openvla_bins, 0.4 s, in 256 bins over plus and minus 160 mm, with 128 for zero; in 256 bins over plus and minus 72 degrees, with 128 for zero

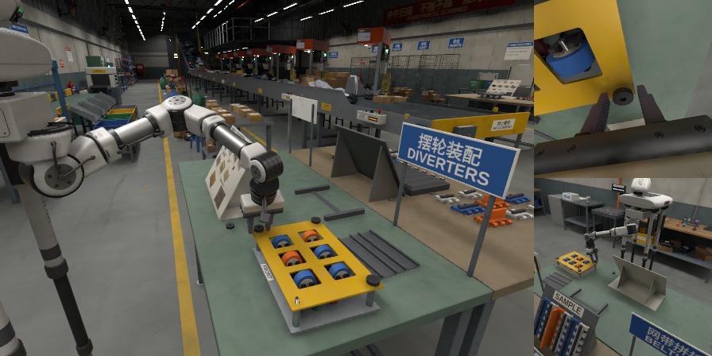R -23 144 857, -10 76 64, -95 11 -28, 42. Base. Camera 534, -1 -93 -36

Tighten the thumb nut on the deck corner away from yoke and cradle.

127 129 128 125 96 114 98 128 128 128
